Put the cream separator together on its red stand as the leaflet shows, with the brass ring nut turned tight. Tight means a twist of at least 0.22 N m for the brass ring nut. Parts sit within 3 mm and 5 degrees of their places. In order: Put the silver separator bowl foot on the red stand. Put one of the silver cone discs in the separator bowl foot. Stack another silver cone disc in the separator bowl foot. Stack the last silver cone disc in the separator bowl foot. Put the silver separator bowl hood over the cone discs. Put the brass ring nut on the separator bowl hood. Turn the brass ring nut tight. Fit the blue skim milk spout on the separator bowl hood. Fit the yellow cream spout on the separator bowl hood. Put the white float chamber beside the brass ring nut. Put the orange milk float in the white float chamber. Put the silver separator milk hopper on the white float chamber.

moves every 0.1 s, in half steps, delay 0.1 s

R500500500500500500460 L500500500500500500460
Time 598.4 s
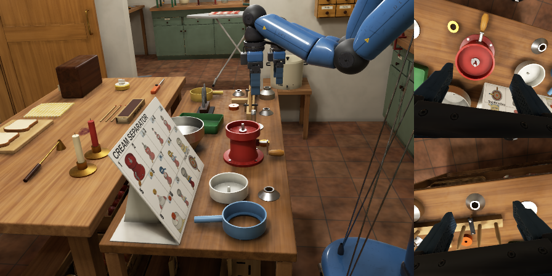C525 R574623658500600500493500400094e632579604 L537599555500600500493500400094e599564510

R497502495500500500460 L501504494500500500460
R488504487500500500460 L502512486500500500460
R473510473 L505526469501500502463
R457518457500502500466 L507542451501502504500
R446522445500504500500 L506554437500502507500
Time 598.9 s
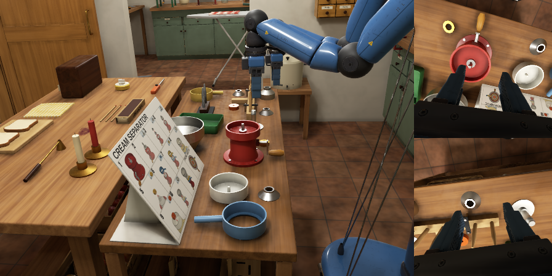C525 R570625654500600500493500400057e631579603 L538603550499600500493500400049e601566508

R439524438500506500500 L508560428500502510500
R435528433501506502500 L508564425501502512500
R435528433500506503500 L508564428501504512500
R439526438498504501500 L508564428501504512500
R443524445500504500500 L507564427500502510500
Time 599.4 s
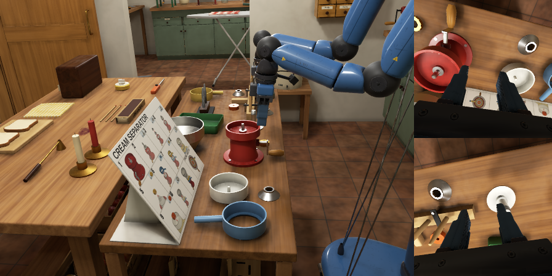C525 R553633636500600500488500401045e625578600 L540621531489599501490500400048e614576494

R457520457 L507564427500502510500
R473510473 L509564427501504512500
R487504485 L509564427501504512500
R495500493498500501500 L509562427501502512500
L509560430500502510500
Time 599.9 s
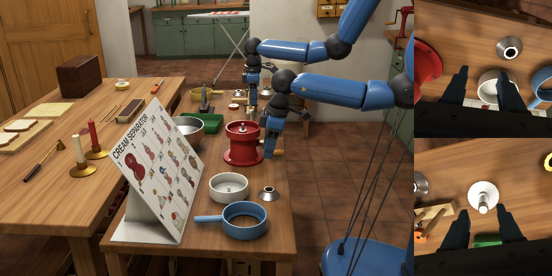C525 R544637627500600500486500401045e618576598 L542639510480598503487500401048e628582483

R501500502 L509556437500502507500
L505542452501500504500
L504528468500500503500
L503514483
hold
